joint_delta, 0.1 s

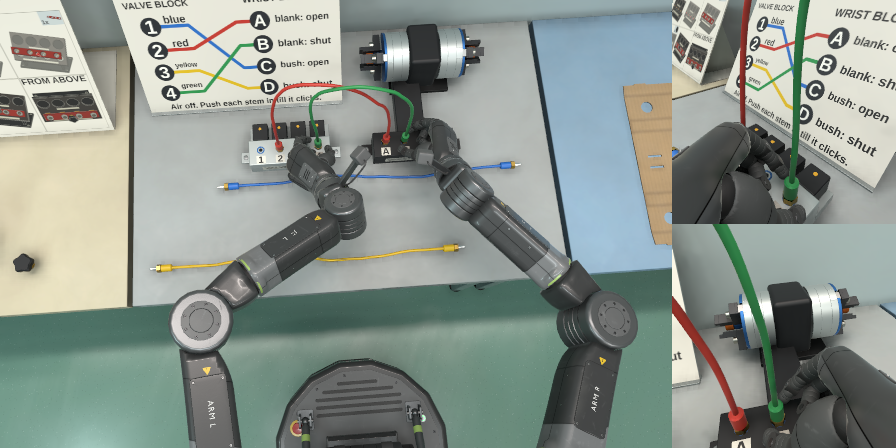R joints 80 32 -75 76 41 -49 96, 716 -120 915, 33 55 -77, 88 -47 4, 15, tips 15 26 124, 15 68 125, 6 43 73, -10 40 66, -21 39 59. L joints 95 11 -103 69 34 -77 146, 717 66 914, 62 -23 -75, -46 -88 -12, 16, tips 15 -25 125, 15 -69 125, 6 -43 73, -10 -40 66, -22 -39 59. Torso joints 237. Base. Camera 322 61 1949, 22 -2 -98, -7 -100 0

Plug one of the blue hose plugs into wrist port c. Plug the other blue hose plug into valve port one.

R515521493522516494500501t500500500i500500500m500501501r500500500l501500500 L515521506547506475504499t500500500i500500500m500499500r500500500l500501499 B500500500
